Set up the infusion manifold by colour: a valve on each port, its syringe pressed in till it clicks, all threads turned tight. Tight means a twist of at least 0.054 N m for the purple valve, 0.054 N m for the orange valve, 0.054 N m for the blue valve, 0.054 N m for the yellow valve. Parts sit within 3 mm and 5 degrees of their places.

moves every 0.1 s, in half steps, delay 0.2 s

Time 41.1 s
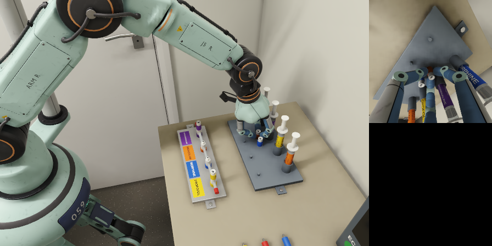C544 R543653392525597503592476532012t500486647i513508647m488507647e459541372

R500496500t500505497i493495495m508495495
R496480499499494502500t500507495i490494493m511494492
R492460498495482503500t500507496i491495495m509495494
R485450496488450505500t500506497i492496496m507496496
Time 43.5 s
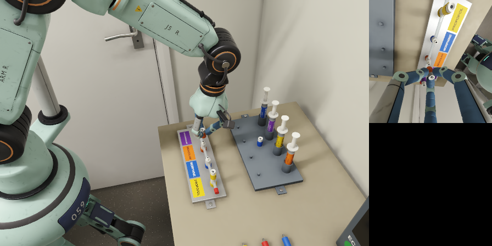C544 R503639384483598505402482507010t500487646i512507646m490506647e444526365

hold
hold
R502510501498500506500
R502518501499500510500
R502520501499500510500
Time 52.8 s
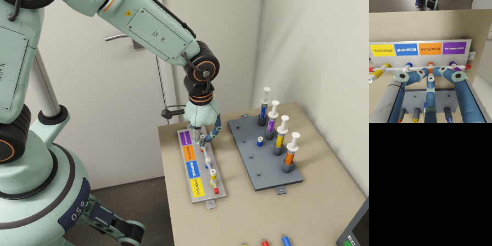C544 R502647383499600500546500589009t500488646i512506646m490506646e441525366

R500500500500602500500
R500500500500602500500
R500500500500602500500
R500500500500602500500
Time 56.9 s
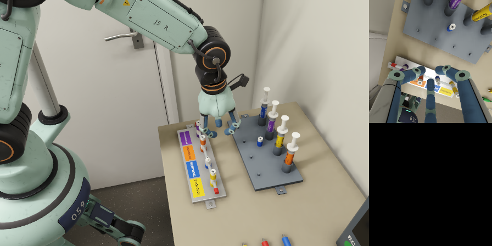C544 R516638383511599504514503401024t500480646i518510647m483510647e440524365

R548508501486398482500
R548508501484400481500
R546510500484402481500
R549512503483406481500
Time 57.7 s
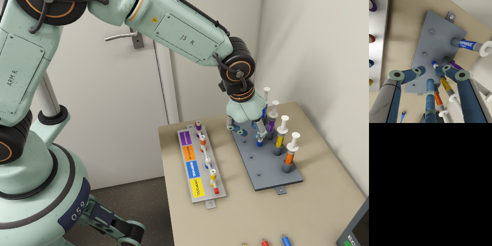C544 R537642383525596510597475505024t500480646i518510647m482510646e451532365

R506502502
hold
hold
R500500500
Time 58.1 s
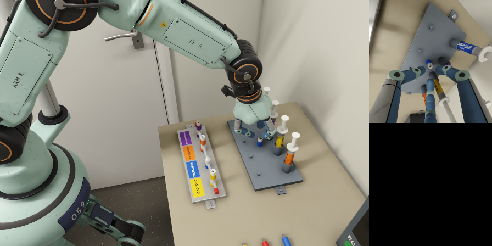C544 R541643384526596510595473514024t500480646i518510647m482510646e453534365

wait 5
R500502500
hold
hold
hold
R504516501
R509532505
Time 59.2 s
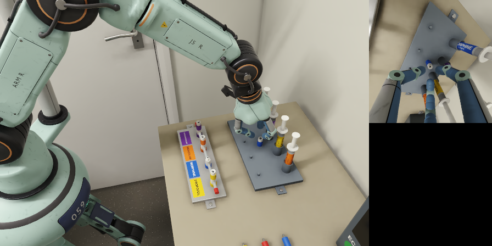C544 R541643384526596510595473514024t500480646i518510647m482510646e453534365

R509538505
R508536502t500505500i496498500m504498500
R504528501
R502518501t500505500i495498500m504498500
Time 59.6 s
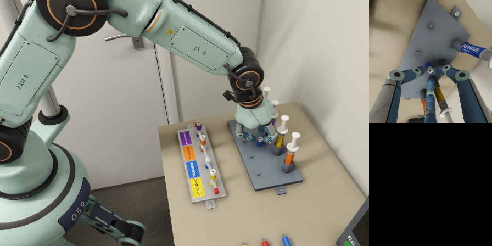C544 R542649384526596510595473514024t500480646i518510647m482510646e456537366

R500510500t500505500i495498500m504498500
Rt500505500i495497500m504498500
R500500500t500505500i495497500m504497500
Rt500501499i498498498m502499499
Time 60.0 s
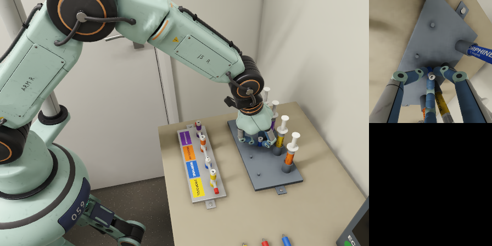C544 R543653384526596510595473514015t500485647i513508647m486508647e459540366

R500496500500498500500t500504497i494495495m506496496
R496478499498492501500t500507495i490493493m510494493
R491458495495480503500t500505498i494496497m506497497
R483450493487448503500m504498498
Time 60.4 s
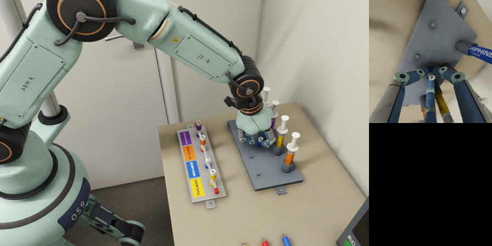C544 R543653384526596511595473515011t500487647i512507647m488507647e458539366

R478452490478414504500i495497498
R473462484475398508500i494497497
R468472481477398508500m505497498
R460480479481394509500t500505497i493496496m506497497
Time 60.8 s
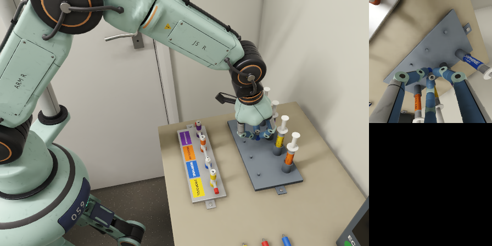C544 R539643383520598510582478552010t500487647i511507647m488506646e454535365

R458484480485396510500t500506497i493495496
R458490478489396511500
R456494478492392512500
R456496478494394513500
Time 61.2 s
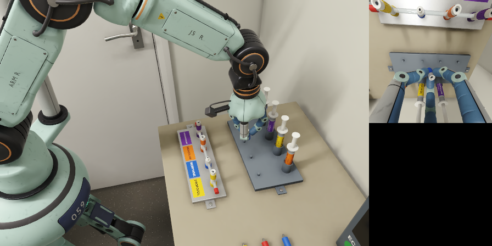C544 R531638379507600506521493598010t500488646i511507646m488507646e451532364

R456496480498392514500
R455500481502394515500
R453502483506396516500
R450504484508400517500
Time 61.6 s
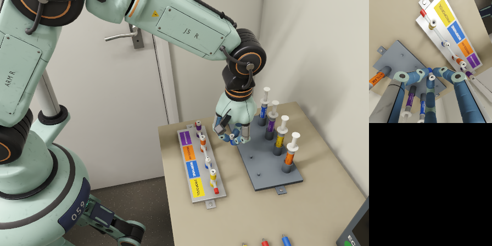C544 R520637374494600502443495582010t500488646i511507646m488507646e449530363

R452506485508412515500
R461506489506444510500
R472504494503478505500
R484504498t500504498i495496498m505497498
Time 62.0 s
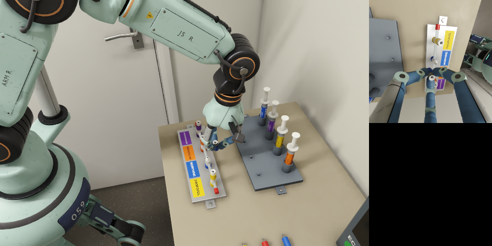C544 R511638370483599499406484529010t500488646i511507646m488507646e448529362

R492502498i496497498m504498498
R498500499500500500500
hold
R500500500
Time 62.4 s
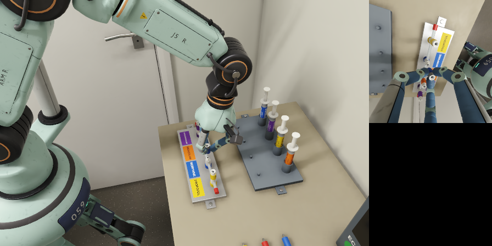C544 R505639369480598498403480512010t500488646i511507647m488507646e446528362

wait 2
R502510501494500507500
R502520501488500513500
R504524501486500513500
R504520501489500509500
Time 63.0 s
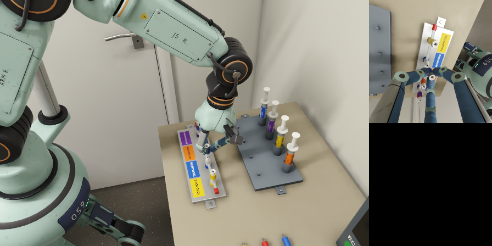C544 R505639369478597496403479512010t500487646i511507647m488507646e447529362

R502516501495500505500
R500514500
R500512500
R498510499501500498500
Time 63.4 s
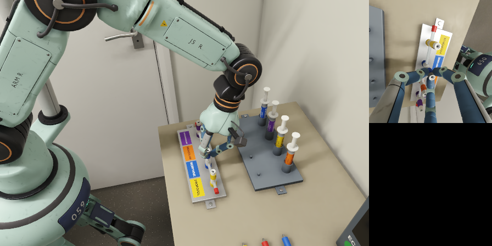C544 R505643369471595489405473514010t500487646i511507647m488507646e453534365

R497506497503506488500
R497500497506512479500
R495500496507516475500i495495497
R497500497507516473500i494495497m505496497
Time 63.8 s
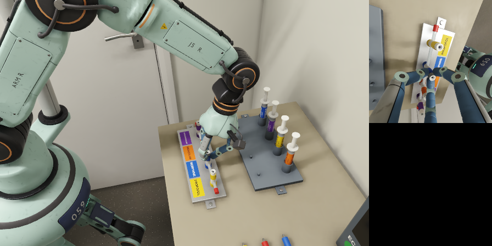C544 R505646369474596490404476516010t500488646i511507647m488507646e452533364

R497500497510516472500t500505498m506496497
R497500497509520474500
R499500498504536485500
R501502498501556496500
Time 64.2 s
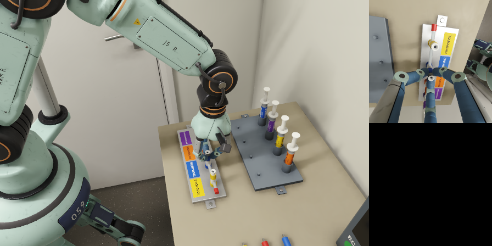C544 R505646369493600498404494526010t500488646i511507646m488507646e444526361

R501502498500578500500
R501500498500596500500
R501502498500602500500
R499502498499604502500
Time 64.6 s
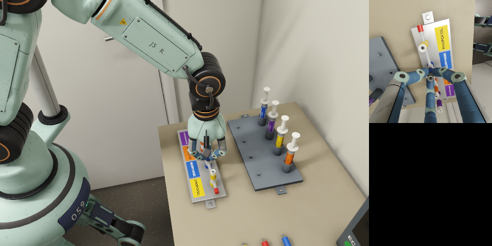C544 R505646368500600500422500563010t500488646i511506646m488507646e441524360

R498502499499604502500
R498502499500604500500
R498502499500604500500
R498502499499606502500
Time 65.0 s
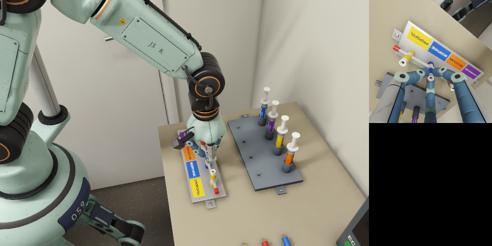C544 R505646368500600500489500599010t500488646i511507646m488507646e441524360

R498502499501604502500
R498502499501604502500
R498502499499604502500
R498502499499602502500i494497497m506495497
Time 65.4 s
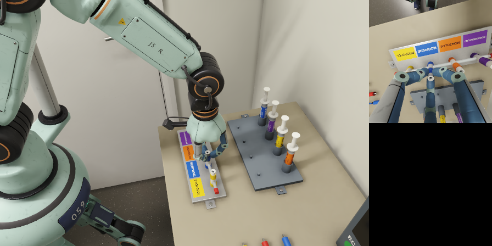C544 R504646369500600501562499578010t500488646i511507646m488507646e440524360

R498502499499604502500
R498502499499606502500
R499502502499604502500
R499502502499604502500
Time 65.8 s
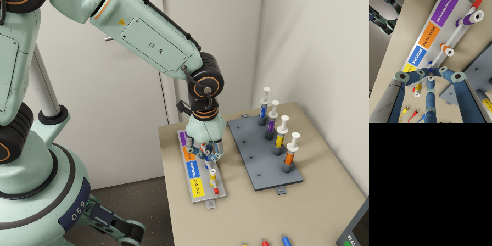C544 R504646369500600501599500511010t500488646i511507646m489507646e440524360

R500500500499604502500
R500500500500604500500
R500502500500604500500
R500502500502604501500
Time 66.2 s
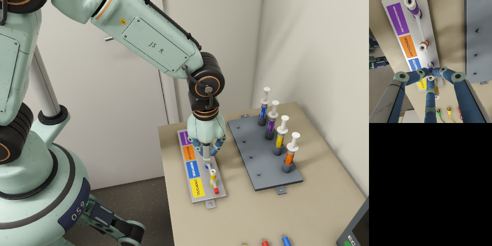C544 R505646369500600500577500436010t500488646i511507646m488507646e441524361

R500500500501604502500
R500500500499602502500
R500502500499604502500
R500500500500604500500
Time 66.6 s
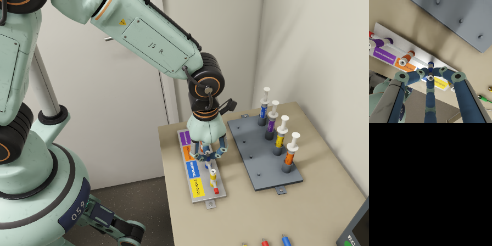C544 R505646369500600501509501400010t500488647i511507646m488507646e441524361

R500500500500604500500
R500502500500602500500
R502502501499584502500
R502500501499566502500t500506497i494498498
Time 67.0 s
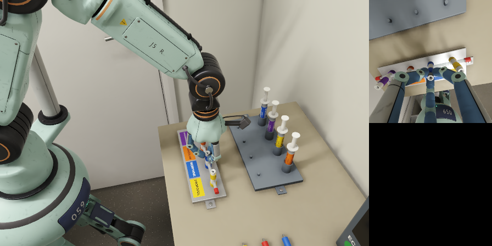C544 R505646369500600501443500418010t500487647i511506646m488506646e441524361

R500500500500538500500
hold
Rt500504498i496498499m504497498
hold
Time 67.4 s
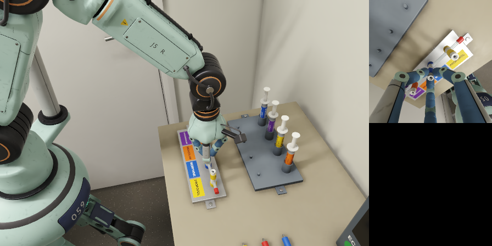C544 R505646369500600501407500463010t500488646i511507646m488506646e441524361

Ri497499499m503498499
R500500500500496500500t500501499i499500499m501499499
R500502500500492500500t500499500i501501500m499500500
R500502500500484500500t500497500i503502500m497502500
R500500500500474500500t500495500i504502500m496503500
